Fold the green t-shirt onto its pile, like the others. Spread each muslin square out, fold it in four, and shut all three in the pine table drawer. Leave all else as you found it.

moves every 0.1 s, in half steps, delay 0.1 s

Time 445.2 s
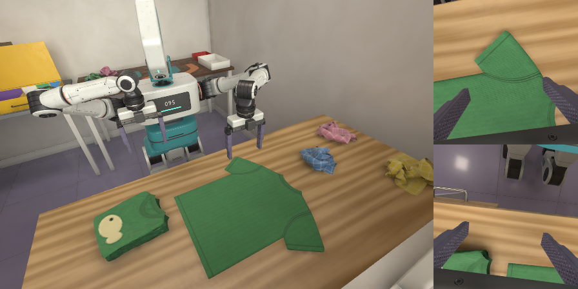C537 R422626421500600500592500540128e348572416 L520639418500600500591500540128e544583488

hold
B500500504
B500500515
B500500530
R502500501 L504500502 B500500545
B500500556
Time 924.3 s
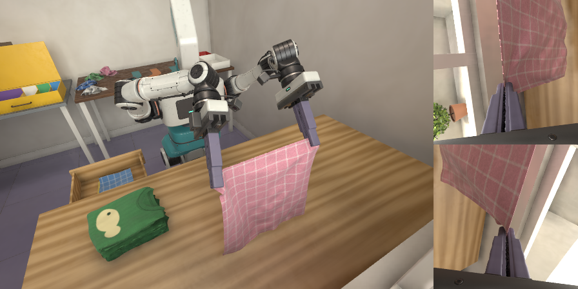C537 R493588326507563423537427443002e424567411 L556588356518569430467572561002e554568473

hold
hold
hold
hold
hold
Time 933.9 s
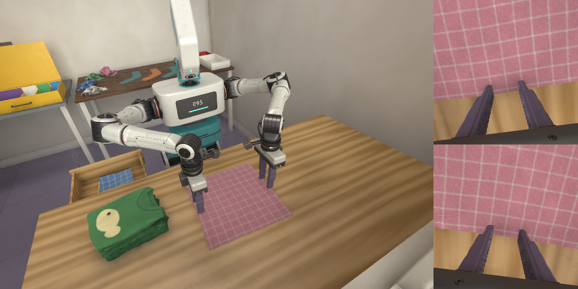C537 R473661370500600500537500407043e403590397 L538661395500600500463500593044e561588467

R500516500 L500516500e500500500
R502512501 L500512500
R500510500 L500508500
R500508500 L500508500
hold
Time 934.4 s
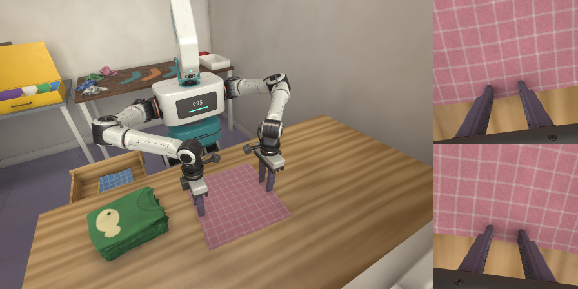C537 R473665371500600500537500407043e403592397 L538665395500600500463500593044e561589467

L500504500
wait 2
R501504498500500500495 L501504498500500500495
R502504496500500500490 L502504496500500500490
L502504496
R500504496500500500492 L502504496500500500490
R500504496 L502504496500500500490
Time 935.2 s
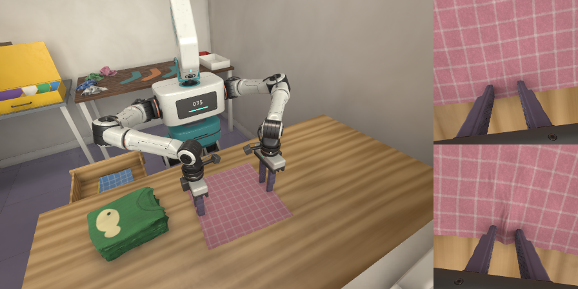C537 R473665370500600500536500407029e403592396 L539665395500600500463500593034e561589466

R503504495500500500495 L500504496500500500490
R503504495 L501504494
R502504496500500500494 L503504495500500500490
R502504496 L502504496500500500494
R503504495500500500495 L502504496500500500490
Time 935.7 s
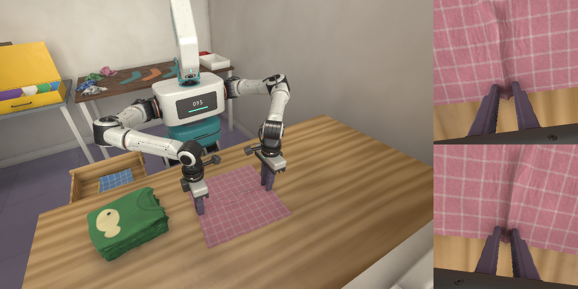C537 R473665369500600500536500407018e404592396 L539665394500600500463500593018e560589466

R501504494 L500504496
R500504496500500500493 L501504494500500500493
R503504495500500500493 L501504494500500500493
R503504495500500500495 L503504495500500500495
hold
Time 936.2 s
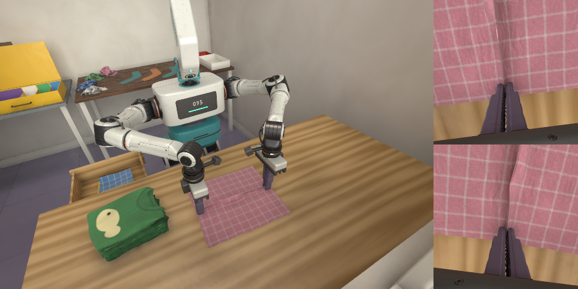C537 R474665368500600500536500407002e404592396 L539665393500600500463500593002e559590465

hold
R501504498 L501504498
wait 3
R501490498 L501490498
R502474496498498499500 L501476498498500499500
R504460497496498498500 L500460500496500498500
R503452499495498497500e495470509 L502452501495500497500
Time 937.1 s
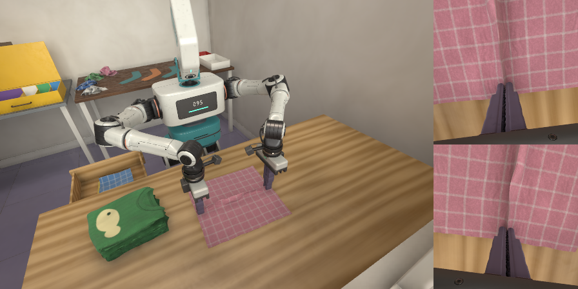C537 R474663367500600499537499407002e404592397 L540663392500600499463501593002e559589465

R502446496495498497500 L503446499495498497500
R504440493494500499500 L503442499495498497500
R506438492492498498500 L503438499493498496500
R507438490488498496500 L504438496489498495500
R509438487488498494500 L506436492488498494500
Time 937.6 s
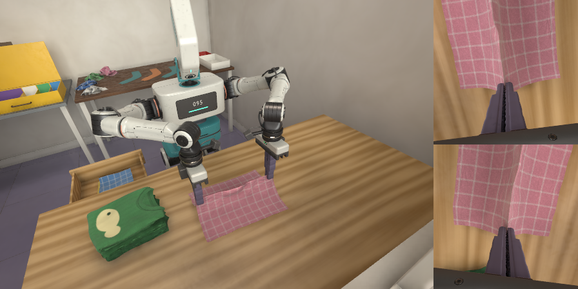C537 R475648366503600493538493408002e404584399 L540648392503600493462507592002e559582469

R511438483488498494500 L507438490488498496500
R513444479488498496500 L511444488488498496500
R514452478488498496500 L513452484489498495500e493474514
R514462478488498494500 L512460481489498495500
R514470476488498494500 L513466479489498495500
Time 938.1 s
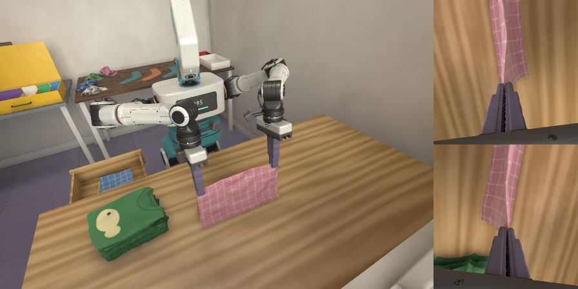C537 R478632361507598482539481410002e405578401 L543632389508598482461519590002e559574473

R513476475490500497500 L514476478489500495500
R513482479492500498500 L511482479491500495500
R506492488 L506490488
L502496496
R501500498
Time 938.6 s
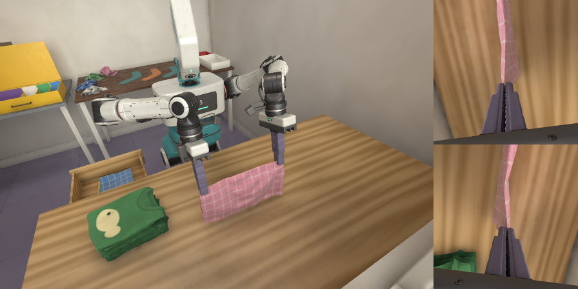C537 R481626356511596475539473412002e406576402 L545626384511596475461527588002e557572473

hold
hold
hold
hold
hold
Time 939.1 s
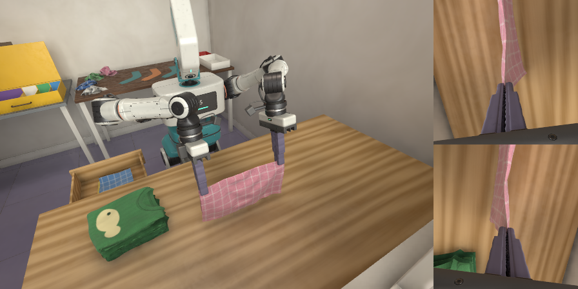C537 R481626356511596475539472412002e407576402 L546626384512596475461528588002e557572473

hold
hold
hold
hold
hold
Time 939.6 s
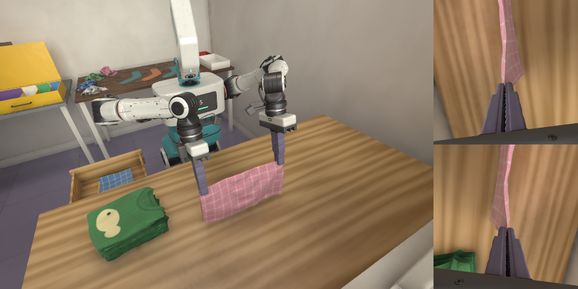C537 R481626356511596475539473412002e407576402 L546626384512596475461528588002e557572473

hold
hold
hold
hold
hold
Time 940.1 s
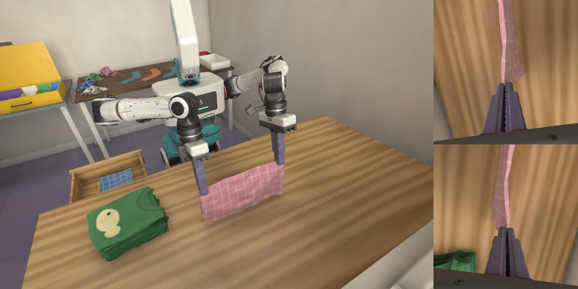C537 R481626356511596475539473412002e407576402 L546626384512596475461528588002e557572473

hold
R497510505 L498510504
R495520511498500499500 L495522509498500499500
R492526516496500498500 L492528516496500500500
R491526522 L489526521
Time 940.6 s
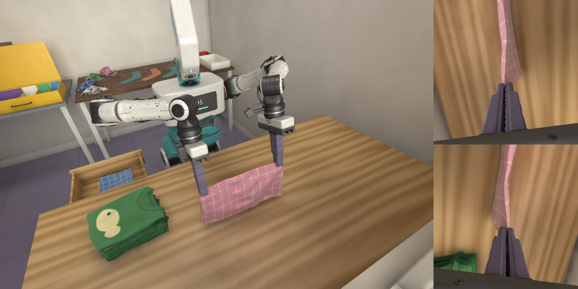C537 R481628357511596474539472412002e405577402 L545628385512596475461528588002e558572474

R487526529499500497500 L488524528498500499500
R485526535 L485526535
R483526538e469498504 L482528540498500499500
R481530542498500499500 L483530543
R482534545 L481534542
